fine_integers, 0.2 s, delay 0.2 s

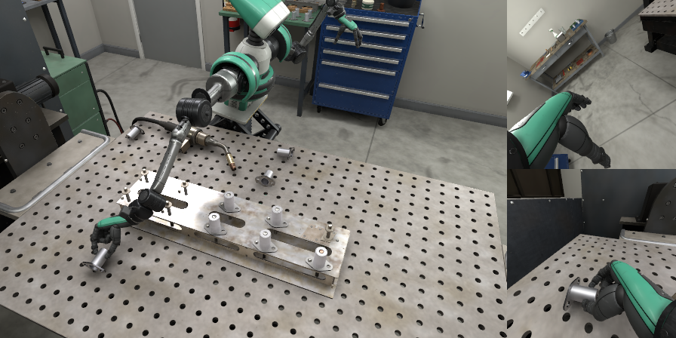R -25 -958 42, -4 -61 -79, -99 -7 10, 12, tips 15 28 124, 15 67 125, 7 43 67, -10 40 60, -21 39 54. L 368 468 230, 0 0 -100, -100 0 0, 96, tips 15 12 123, 21 -106 124, 4 -106 125, -13 -107 122, -28 -104 102. Base. Camera 644 -1380 916, -30 70 -64, 92 39 0
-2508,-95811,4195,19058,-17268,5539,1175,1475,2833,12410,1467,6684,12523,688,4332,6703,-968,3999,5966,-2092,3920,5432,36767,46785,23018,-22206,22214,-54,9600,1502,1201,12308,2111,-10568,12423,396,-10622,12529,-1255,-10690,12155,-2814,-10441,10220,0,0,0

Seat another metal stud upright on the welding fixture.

-4671,-94740,5372,22063,-15449,3472,0,1812,5629,11404,1942,3903,11461,689,4333,6353,-966,4118,5718,-2081,3968,5256,36775,46804,22999,-22208,22218,-57,9600,1502,1201,12308,2111,-10568,12423,396,-10622,12529,-1255,-10690,12154,-2814,-10441,10220,1,4,-1
